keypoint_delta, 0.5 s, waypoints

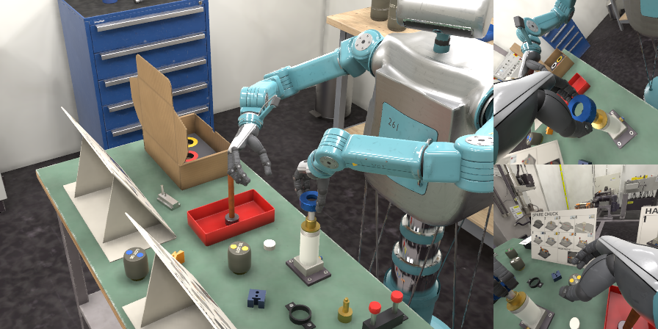R 16 821 1266, 43 65 -63, -83 0 -56, 50, tips 15 14 124, 21 79 125, 4 79 125. L 145 827 1168, 0 100 0, 41 0 -91, 51, tips 15 -13 124, 21 -80 125, 4 -79 125. Base. Camera 1049, -1 53 85, 100 1 0

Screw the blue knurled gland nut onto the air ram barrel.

R500500500504500502496500497t500500500i500500500 L501554499493501514505501487t502490499i500509499m500503500 B500500500
